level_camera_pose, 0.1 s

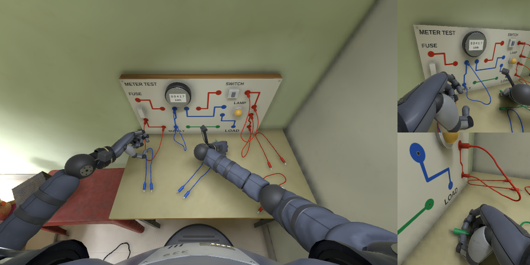R 105 693 462, -6 81 58, 99 0 11, 1, tips 18 34 106, 20 56 108, 7 44 70, -10 40 62, -21 40 56. L -202 502 325, 67 72 19, 0 26 -97, 17, tips 17 -24 107, 17 -69 108, 6 -43 74, -10 -40 66, -21 -39 60. Base. Head 0 52. Camera 694, 0 78 62, 100 0 0
R526673365494581558599500511001t500500500i500500500m500500500r500500500l500500500 L449626331567572519500526403017t500500500i500500500m500500500r500500500l500500500 B500500500 E500500

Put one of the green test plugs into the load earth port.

R526669366493581558599502510000t500506497i500493496m500500497r500500498l500499499 Ll501500499
